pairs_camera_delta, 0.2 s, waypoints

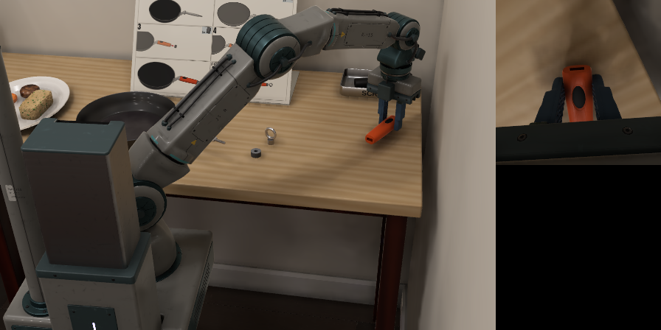R 329 -99 1633, 3 83 56, 77 33 -54, 29. Base. Camera 1723, -3 -83 -55

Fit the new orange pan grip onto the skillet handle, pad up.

position x=-26 y=-25 z=-31 rotation rx=-0.2 ry=-5.7 rz=-4.0 grip=-29 | base forward=+0 left=+0 turn_left=+0.0
